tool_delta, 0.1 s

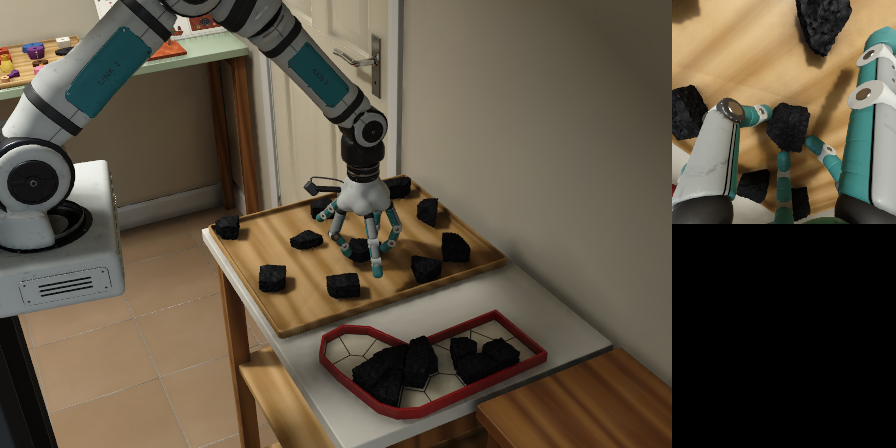R 31 813 1246, 0 100 0, 88 0 47, 58, tips 0 -36 147, 112 -36 130, 21 30 147, -22 30 147, -113 -36 129. Base. Camera 849, -2 52 85, 100 3 0

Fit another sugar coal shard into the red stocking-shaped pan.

R500500502500500500481t500506500i502500499m496495500r504495500l500500500 B500500500
